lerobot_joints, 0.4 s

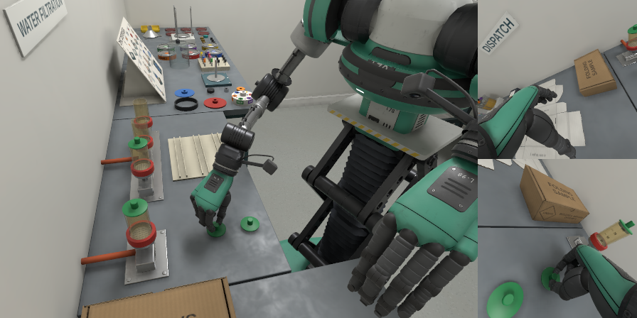R joints 17 25 -37 104 16 -65 22, 471 -85 24, 0 0 -100, 94 34 0, 4, tips 15 32 124, 16 58 125, 6 44 68, -10 41 60, -21 40 55. L joints 101 82 -93 130 66 -69 52, 440 270 287, 1 0 -100, -100 0 -1, 96, tips 15 12 123, 21 -106 124, 4 -106 125, -13 -107 122, -28 -104 102. Torso joints 327. Camera 714 330 585, -48 -64 -60, -82 57 3
{"right_j1.pos": 17.2, "right_j2.pos": 25.4, "right_j3.pos": -36.7, "right_j4.pos": 103.7, "right_j5.pos": 16.1, "right_j6.pos": -64.6, "right_j7.pos": 21.6, "right_grip.pos": 4, "right_thumb_x.pos": 15.1, "right_thumb_y.pos": 32.3, "right_thumb_z.pos": 124.2, "right_index_x.pos": 15.9, "right_index_y.pos": 57.9, "right_index_z.pos": 125.0, "right_middle_x.pos": 6.3, "right_middle_y.pos": 43.9, "right_middle_z.pos": 68.3, "right_ring_x.pos": -9.9, "right_ring_y.pos": 41.2, "right_ring_z.pos": 60.4, "right_little_x.pos": -21.4, "right_little_y.pos": 40.4, "right_little_z.pos": 54.5, "left_j1.pos": 101.5, "left_j2.pos": 82.4, "left_j3.pos": -92.9, "left_j4.pos": 130.0, "left_j5.pos": 65.6, "left_j6.pos": -69.1, "left_j7.pos": 52.2, "left_grip.pos": 100, "left_thumb_x.pos": 15.1, "left_thumb_y.pos": 12.0, "left_thumb_z.pos": 123.1, "left_index_x.pos": 21.1, "left_index_y.pos": -105.7, "left_index_z.pos": 124.2, "left_middle_x.pos": 4.0, "left_middle_y.pos": -106.3, "left_middle_z.pos": 125.3, "left_ring_x.pos": -12.5, "left_ring_y.pos": -106.8, "left_ring_z.pos": 121.6, "left_little_x.pos": -28.1, "left_little_y.pos": -104.4, "left_little_z.pos": 102.2, "t1.pos": 327.0}

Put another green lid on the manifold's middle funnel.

{"right_j1.pos": 18.1, "right_j2.pos": 26.7, "right_j3.pos": -34.8, "right_j4.pos": 108.4, "right_j5.pos": 17.6, "right_j6.pos": -69.8, "right_j7.pos": 22.5, "right_grip.pos": 0, "right_thumb_x.pos": 15.1, "right_thumb_y.pos": 36.3, "right_thumb_z.pos": 123.2, "right_index_x.pos": 15.9, "right_index_y.pos": 53.9, "right_index_z.pos": 124.0, "right_middle_x.pos": 6.2, "right_middle_y.pos": 43.7, "right_middle_z.pos": 68.7, "right_ring_x.pos": -10.0, "right_ring_y.pos": 41.5, "right_ring_z.pos": 60.3, "right_little_x.pos": -21.0, "right_little_y.pos": 40.3, "right_little_z.pos": 54.5, "left_j1.pos": 101.5, "left_j2.pos": 82.4, "left_j3.pos": -92.9, "left_j4.pos": 130.0, "left_j5.pos": 65.6, "left_j6.pos": -69.1, "left_j7.pos": 52.2, "left_grip.pos": 100, "left_thumb_x.pos": 15.1, "left_thumb_y.pos": 12.0, "left_thumb_z.pos": 123.1, "left_index_x.pos": 21.1, "left_index_y.pos": -105.7, "left_index_z.pos": 124.2, "left_middle_x.pos": 4.0, "left_middle_y.pos": -106.3, "left_middle_z.pos": 125.3, "left_ring_x.pos": -12.5, "left_ring_y.pos": -106.8, "left_ring_z.pos": 121.6, "left_little_x.pos": -28.1, "left_little_y.pos": -104.4, "left_little_z.pos": 102.2, "t1.pos": 327.1}
